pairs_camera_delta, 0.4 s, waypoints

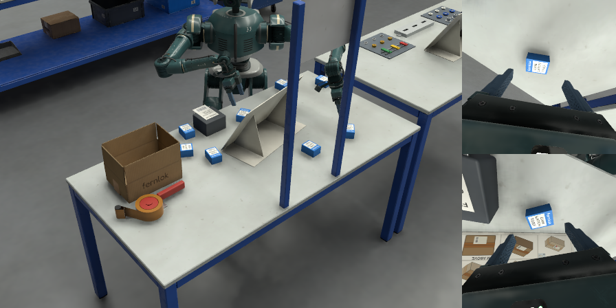R 32 -274 2600, 30 82 48, 36 -56 74, 100. L 514 -212 2478, 30 80 52, 22 -59 78, 99. Base. Camera 1468, -1 -80 -60

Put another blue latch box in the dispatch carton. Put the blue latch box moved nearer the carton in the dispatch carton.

R: position x=+16 y=+54 z=+36 | L: position x=+36 y=+77 z=+44 rotation rx=+0.0 ry=-3.5 rz=-2.7 | base forward=+0 left=+0 turn_left=+0.0
